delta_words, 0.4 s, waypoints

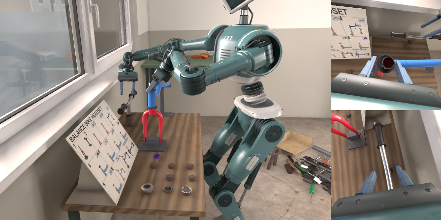R -233 453 1560, -4 89 -46, -100 1 10, 56. L -75 358 1298, -56 80 21, 33 -2 94, 52. Base. Camera 662, -1 34 94, 100 2 0

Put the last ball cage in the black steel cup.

R right 0 L right 10 up 3 near 4 tipaway 0 open 7
